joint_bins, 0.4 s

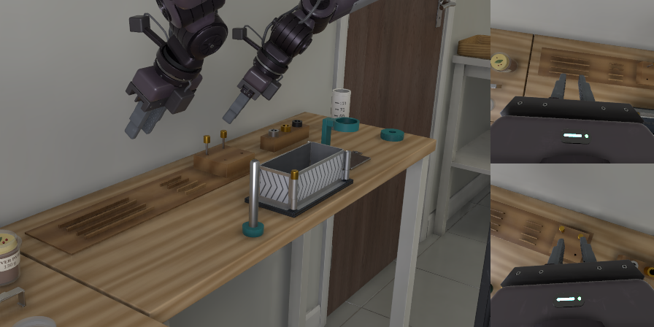R joints 44 32 -83 90 -23 -43 -96, 521 -31 119, 52 23 -82, 40 -92 0, 31. L joints 53 79 -96 119 -16 -41 -77, 444 307 184, 57 3 -82, 5 -100 0, 24. Torso joints 917. Base. Camera -309 1037 503, 56 -75 -34, -80 -60 2

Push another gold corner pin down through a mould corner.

129 122 131 108 128 136 129 71 128 128 128 128 128 128 128 56 128 128 128 128
